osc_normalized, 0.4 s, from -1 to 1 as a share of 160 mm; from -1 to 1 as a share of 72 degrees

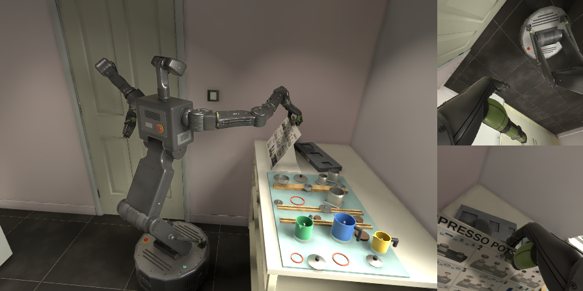R 605 -522 241, 0 1 -100, 39 -92 -1, 8, tips 15 39 124, 23 58 126, 6 67 125, -9 40 66, -22 39 60. L 26 379 162, -88 -37 -30, -21 -25 94, 96, tips 15 12 123, 21 -106 124, 4 -106 125, -13 -107 122, -28 -104 102. Base. Camera -905 -1009 785, 74 52 -42, 58 -81 2

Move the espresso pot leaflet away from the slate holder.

[-0.069, 0.121, 0.071, 0.001, -0.002, -0.058, 1.00, 0.010, 0.082, -0.035, -0.008, -0.058, -0.026, 0.000, -0.050, -0.018, 0.000, 0.000, -0.018, 0.006, 0.000, -0.021, 0.000, 0.000, 0.000, 0.000, 0.000, 0.000, -1.00, 0.000, 0.000, 0.000, 0.000, 0.000, 0.000, 0.000, 0.000, 0.000, 0.000, 0.000, 0.000, 0.000, 0.000, 0.000, 0.000, 0.000, 0.000]
